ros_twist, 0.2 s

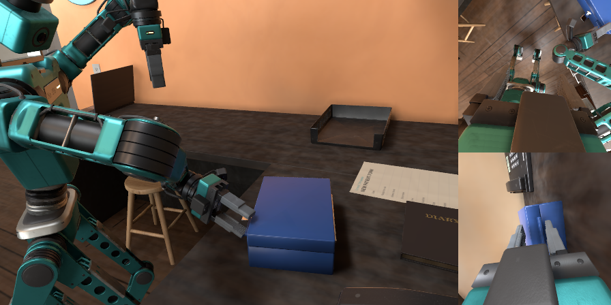R 461 -315 75, 57 -75 -32, -30 17 -94, 42. L 343 -52 355, 0 0 -100, 0 -100 0, 94. Camera 303 -873 484, 22 89 -39, 96 -27 -8

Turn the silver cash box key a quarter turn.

right_twist: {linear: {x: -0.004, y: 0.003, z: -0.001}, angular: {x: 0.00, y: 0.00, z: 0.00}}
right_gripper: {position: 0.042}
left_twist: {linear: {x: 0.000, y: 0.000, z: 0.000}, angular: {x: 0.00, y: 0.00, z: 0.00}}
left_gripper: {position: 0.094}
